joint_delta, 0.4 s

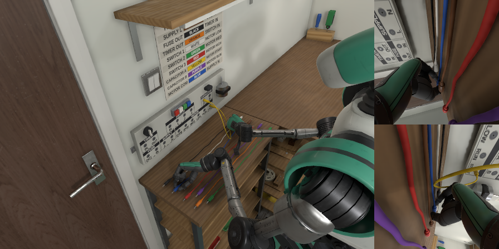R joints 22 20 -39 90 -39 -81 18, 533 -266 10, 8 -83 -55, 100 6 5, 8, tips 13 31 124, 15 63 125, 6 44 74, -10 40 66, -22 39 60. L joints 29 14 -49 84 -39 -92 26, 523 207 9, 3 83 -56, -100 -1 -7, 1, tips 13 -36 123, 16 -61 124, 6 -43 72, -10 -40 64, -21 -39 58. Torso joints 283. Base. Camera 26 596 831, 56 -54 -63, -74 -66 -9

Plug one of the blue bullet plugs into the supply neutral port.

R500500500497503502500492t502506500i500495500m500500500r500500500l500500500 L499500500497503502501499t503493498i502511497m500500496r500500496l500500496 B500500500
